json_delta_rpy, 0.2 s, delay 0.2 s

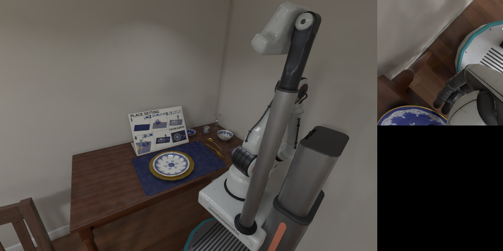R 169 -370 12, 93 -7 -36, -36 3 -93, 32, tips 22 40 176, 30 93 178, 5 92 178, -17 93 173, -40 95 155. Base. Camera -213 643 770, 65 -61 -46, -67 -74 4

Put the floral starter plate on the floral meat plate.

{"arm": {"position": {"x": 0.6, "y": -0.2, "z": -0.3}, "grip": 0.13, "thumb": {"thumb_x": 0.6, "thumb_y": 3.3, "thumb_z": -0.8}, "index": {"index_x": 0.1, "index_y": -1.5, "index_z": -0.2}, "middle": {"middle_x": 0.5, "middle_y": -1.8, "middle_z": -0.4}}}
